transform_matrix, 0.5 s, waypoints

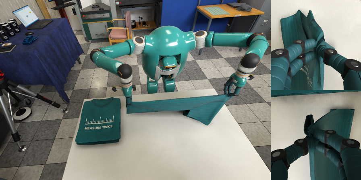R 484 -326 203, 0 0 -100, -100 0 0, 0, tips 0 -10 145, 12 4 146, -12 4 146. L 486 284 202, 0 0 -100, 100 -1 0, 0, tips 0 11 146, 12 -8 147, -12 -7 147. Base. Camera 1003 -290 829, -70 1 -71, 7 100 -6
right matrix: -0.001 -1.000 -0.001 0.484 -1.000 0.001 0.000 -0.326 0.000 0.001 -1.000 0.203; gripper: 0.000; thumb: 0.000 -0.010 0.145; index: 0.012 0.004 0.146; middle: -0.012 0.004 0.146
left matrix: 0.013 1.000 -0.003 0.486 1.000 -0.013 0.003 0.284 0.003 -0.003 -1.000 0.202; gripper: 0.000; thumb: 0.000 0.011 0.146; index: 0.012 -0.008 0.147; middle: -0.012 -0.007 0.147
base: 0.000 0.000 0.000

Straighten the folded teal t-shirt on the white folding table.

right matrix: -0.001 -1.000 -0.006 0.431 -1.000 0.001 0.001 -0.326 -0.001 0.006 -1.000 0.235; thumb: 0.000 0.019 0.127; index: 0.012 -0.019 0.133; middle: -0.012 -0.020 0.133
left matrix: 0.012 1.000 -0.005 0.433 1.000 -0.012 0.002 0.285 0.002 -0.005 -1.000 0.234; thumb: 0.000 -0.022 0.125; index: 0.012 0.018 0.132; middle: -0.012 0.018 0.133
